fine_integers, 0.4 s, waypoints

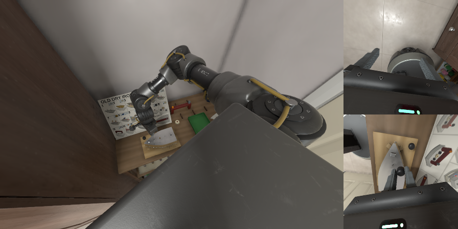R 450 -165 926, 0 0 -100, 100 3 0, 22. L -57 452 569, 0 0 -100, 93 -36 0, 110. Base. Head -40 55. Camera 105 -46 1608, 44 -37 -82, -64 -77 0
45012,-16457,92580,-21912,-22503,-39,2190,-5692,45159,56946,25936,17692,30,11000,0,0,0,-6975,9591

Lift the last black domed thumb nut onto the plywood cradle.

47827,-16823,89943,-28704,-12708,-7,1661,-5685,45154,56951,25936,17693,29,11000,7,-1,5,-6972,9591
